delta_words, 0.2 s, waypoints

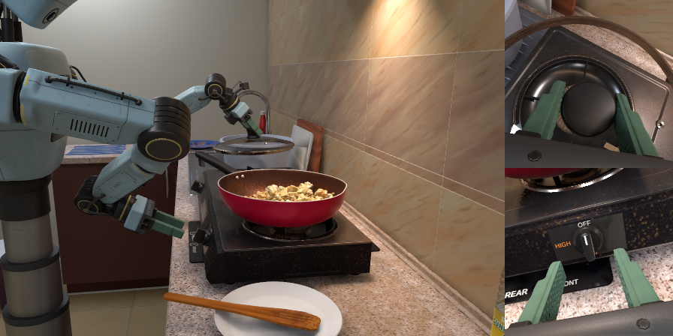R -176 369 939, 89 43 14, 16 0 -99, 50. L 9 200 1420, 61 73 30, 44 0 -90, 48. Camera 448, 0 23 97, 100 0 0

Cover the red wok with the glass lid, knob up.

R right 0 L right 7 up 34 near 42 cw 2 close 10
